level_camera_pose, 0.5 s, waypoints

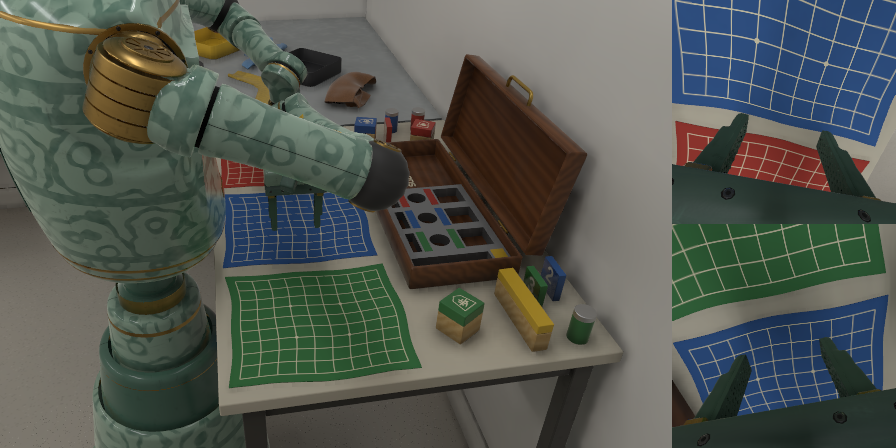R -67 653 971, -1 100 0, -99 -1 -16, 70. L -97 656 1193, 0 100 0, -99 0 -16, 70. Base. Camera 1537, 1 56 83, 100 -1 0
R483663493499600500401499484070 L476664548500600500401500484070 B500500500

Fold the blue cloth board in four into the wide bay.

R485681493 L476681549500600500401500484070
